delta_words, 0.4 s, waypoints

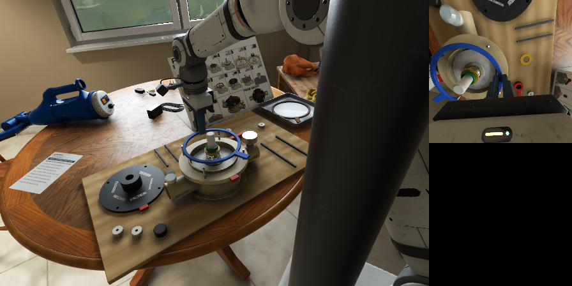R -77 378 620, -1 100 0, -44 0 90, 8. Base. Camera 529, -6 57 82, 100 10 0

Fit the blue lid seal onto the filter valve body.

R right 1 down 28 near 2 tipaway 1 close 8 B500500500
